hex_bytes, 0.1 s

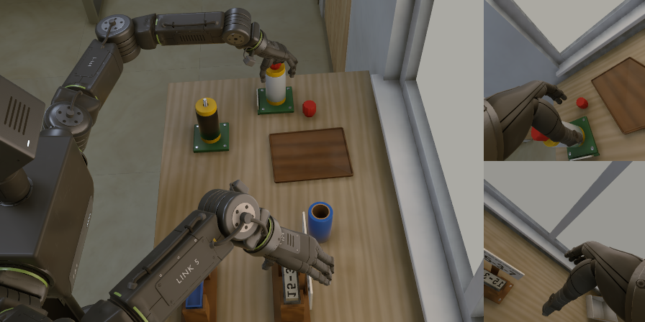R 30 864 455, 0 100 0, 100 0 -6, 81, tips 13 -10 103, 18 89 104, 3 90 105, -11 90 102, -24 88 86. L 19 1061 1118, -2 100 -1, -96 -2 -27, 63, tips 13 -1 105, 19 -77 105, 5 -77 105, -8 -34 55, -18 -33 49. Base. Camera 1239, -6 78 62, 100 7 0

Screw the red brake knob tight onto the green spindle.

8008008008008008000008008008008008008008008008008008008008008008008117148A57FD7F0797362800800800800800800800800800800800800800800800800800800
